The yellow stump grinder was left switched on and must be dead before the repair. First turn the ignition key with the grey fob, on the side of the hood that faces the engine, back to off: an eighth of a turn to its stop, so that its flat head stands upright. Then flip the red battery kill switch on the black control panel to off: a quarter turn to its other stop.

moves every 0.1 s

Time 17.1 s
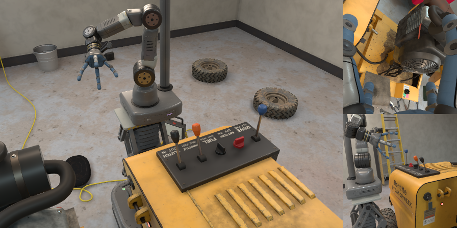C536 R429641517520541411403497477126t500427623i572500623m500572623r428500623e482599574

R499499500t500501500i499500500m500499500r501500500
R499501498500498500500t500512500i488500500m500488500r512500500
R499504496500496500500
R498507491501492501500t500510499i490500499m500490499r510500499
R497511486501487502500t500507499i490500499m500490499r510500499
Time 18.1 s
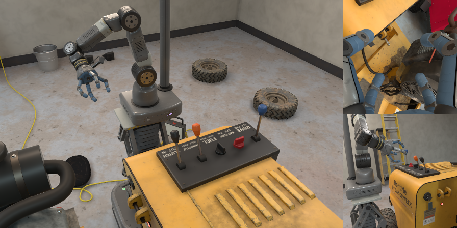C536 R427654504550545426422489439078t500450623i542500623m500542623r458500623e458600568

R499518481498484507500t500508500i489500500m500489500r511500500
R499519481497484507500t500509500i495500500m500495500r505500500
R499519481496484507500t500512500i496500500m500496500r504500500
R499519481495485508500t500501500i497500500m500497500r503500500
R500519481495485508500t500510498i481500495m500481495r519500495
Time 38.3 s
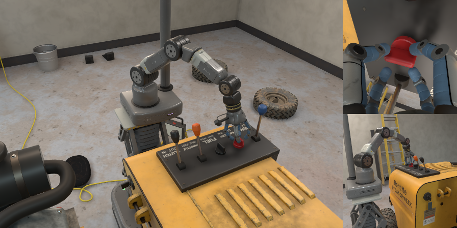C536 R572692483525594478528514595040t500474623i526500623m500527623r473500623e508620539

R489473510
R488469513499500499500
R487467514499500498500
R486467514499500498500
R487467513499500499500
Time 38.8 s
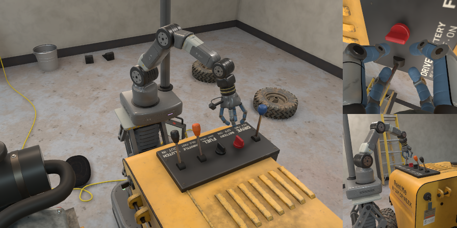C536 R566676489528593476529516594040t500474623i526500623m500527623r473500623e500610547

R489472511499500499500
R492481508
R494489505
R497494502
hold
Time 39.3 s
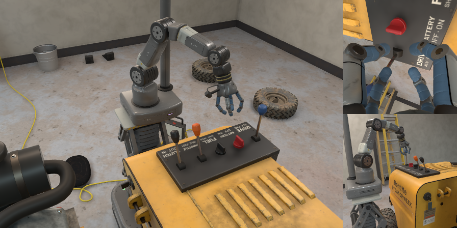C536 R563667493529592475529517594040t500474623i526500623m500527623r473500623e495606552

hold
hold
hold
hold
hold
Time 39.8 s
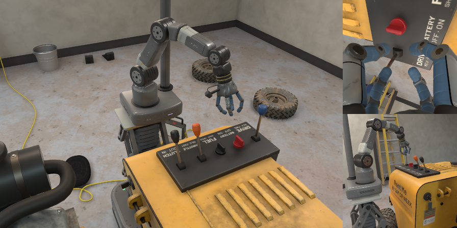C536 R563667493529592475529516594040t500474623i526500623m500527623r473500623e495606552

hold
hold
hold
hold
hold
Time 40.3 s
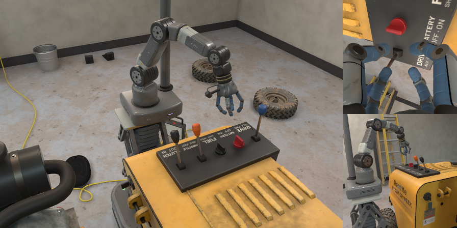C536 R563667493529593475529516594040t500474623i526500623m500527623r473500623e495606552

done
